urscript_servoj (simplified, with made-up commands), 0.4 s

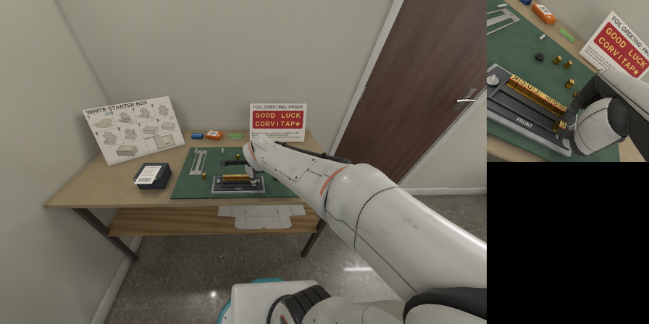R joints -15 -15 129 -37 38 28, 526 86 68, 2 -4 -100, 100 -9 3, 5, tips 21 48 176, 22 84 177, 9 64 89, -13 61 79, -32 59 72. Torso joints 313. Base. Head -3 40. Camera 25 153 590, 77 -3 -64, -4 -100 0
servoj([-0.2618, -0.2663, 2.2500, -0.6384, 0.6669, 0.4837])
rq_move(245)
set_thumb([0.021, 0.048, 0.176])
set_index([0.022, 0.084, 0.177])
set_middle([0.009, 0.064, 0.089])
set_ring([-0.013, 0.061, 0.079])
set_little([-0.032, 0.059, 0.072])
set_torso([0.313])
set_base([0.000, 0.000, 0.0000])
set_head([-0.0444, 0.6966])

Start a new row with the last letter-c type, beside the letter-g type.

servoj([-0.2721, -0.2685, 2.1958, -0.5992, 0.7265, 0.3942])
rq_move(222)
set_thumb([0.021, 0.040, 0.176])
set_index([0.021, 0.095, 0.178])
set_middle([0.009, 0.062, 0.101])
set_ring([-0.014, 0.058, 0.090])
set_little([-0.030, 0.055, 0.080])
set_base([0.000, 0.000, -0.0002])
